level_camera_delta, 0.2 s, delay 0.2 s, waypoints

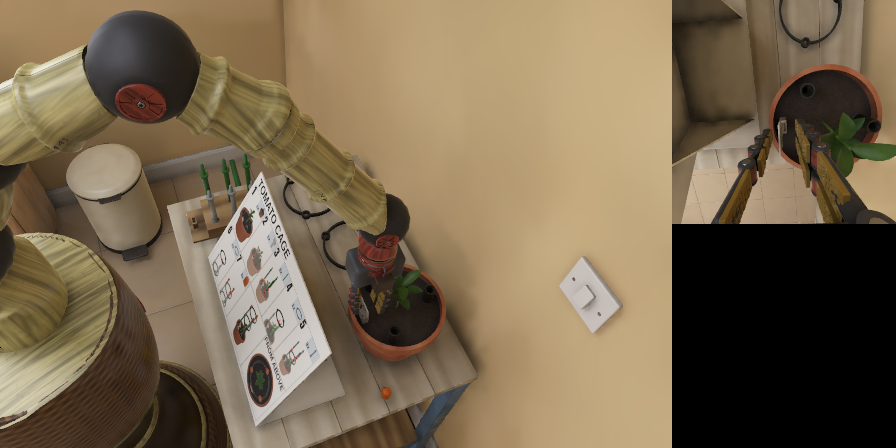R 101 953 485, 0 100 0, 94 0 33, 34. Base. Camera 1838, 3 82 57, 100 -4 0

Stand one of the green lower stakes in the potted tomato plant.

R499498500501501500500 B500501500
